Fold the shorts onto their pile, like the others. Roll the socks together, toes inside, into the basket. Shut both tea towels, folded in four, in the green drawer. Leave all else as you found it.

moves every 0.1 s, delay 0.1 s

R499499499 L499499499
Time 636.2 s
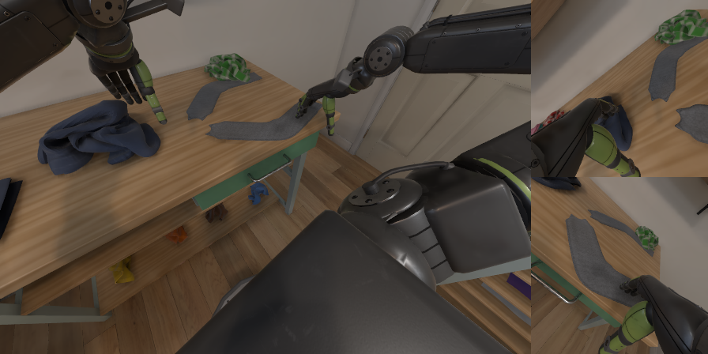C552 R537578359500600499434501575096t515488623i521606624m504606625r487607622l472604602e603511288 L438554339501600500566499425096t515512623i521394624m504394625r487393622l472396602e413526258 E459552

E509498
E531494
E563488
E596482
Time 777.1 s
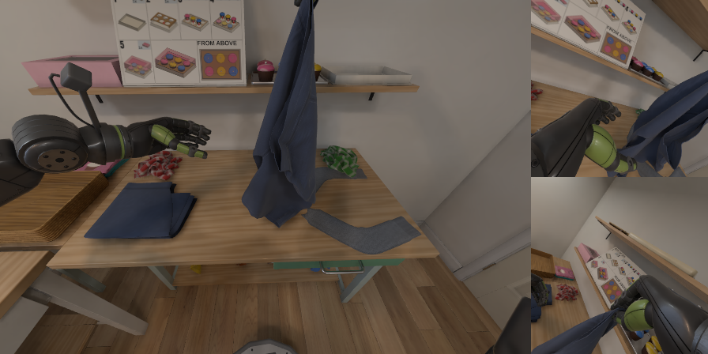C540 R517492356463587534436450559000t515540625i522551626m505551626r488547622l472549609e596506284 L466551337589543516519499402078t515500625i521407625m504407625r487406622l472405607e373554257 E493540

R503498500501508500500 L506497494500493502500
R503498500500508500500 L505497494500493502500
R502498500500509500500 L505497495500493501500
R502499501500509500500 L506497494500494501500
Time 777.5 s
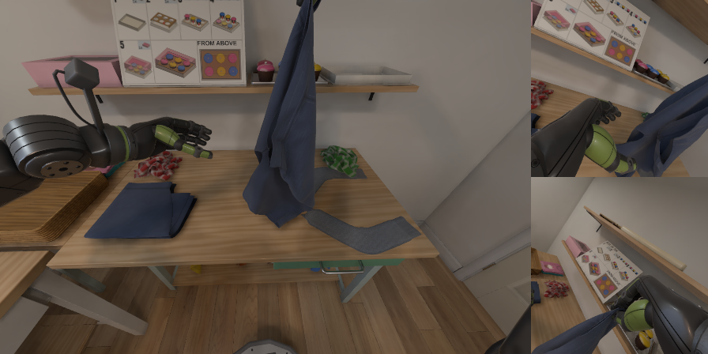C540 R519492357467587538443450565000t515540625i522551626m505551626r488547622l472549609e596504281 L468550336586545524528499404078t515500625i521407625m504407625r487406622l472405607e374553258 E493540

R501499500500508500500 L506497494500494502500e503493506
R502499500500508500500 L506497494499493502500
R502498500500509500500 L506497494499493502500
R502498500500509500500 L506497494500494502500
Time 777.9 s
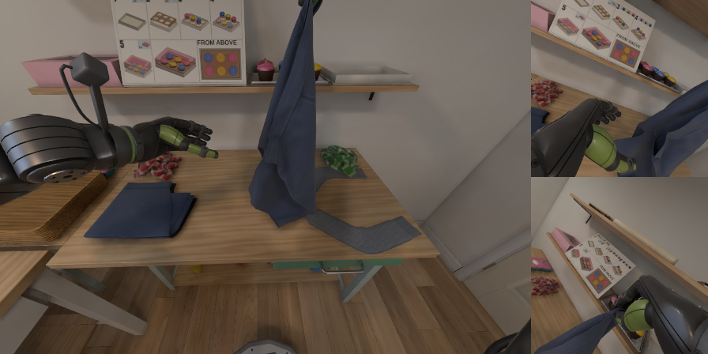C540 R519492358473587542453450573000t515540625i522551626m505551626r488547622l472549609e595500278 L470549334581548533538499408078t515500625i521407625m504407625r487406622l472405607e376550262 E493540

R502498500500508500500 L505497495500494502500
R502498500500508500500 L506497495500493502500
R502498500500508500500 L505497494500493501500
R502499500500505500500 L503498496
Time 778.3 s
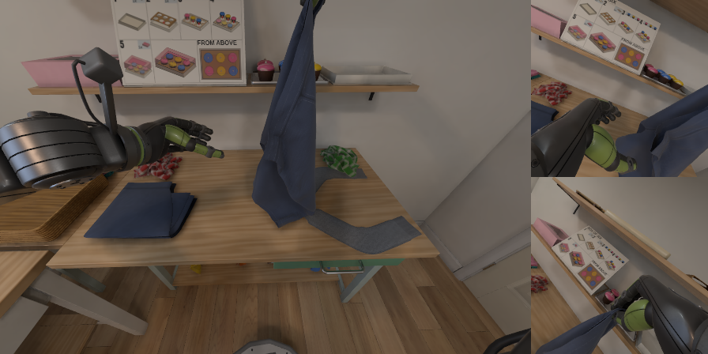C540 R520492359479587545462450578000t515540625i522551626m505551626r488547622l472549609e593498275 L472549332576550541547500412078t515500625i521407625m504407625r487406622l472405607e379547266 E493540

hold
R500498498 L501499499
hold
hold
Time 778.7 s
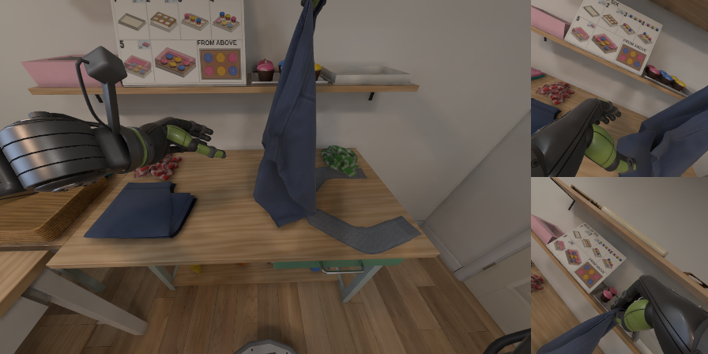C540 R521492359479587545463450579000t515540625i522551626m505551626r488547622l472549609e593497275 L473548332576550542548500412078t515500625i521407625m504407625r487406622l472405607e379547267 E493540

hold
hold
hold
hold
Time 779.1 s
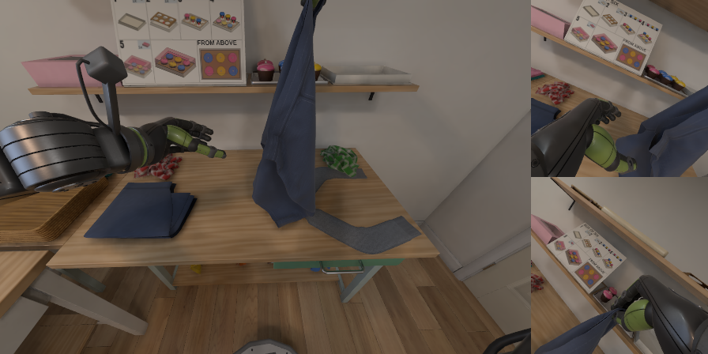C540 R521492359479587545463450579000t515540625i522551626m505551626r488547622l472549609e593497275 L473548332576550542548500412078t515500625i521407625m504407625r487406622l472405607e379547267 E493540

hold
hold
hold
hold
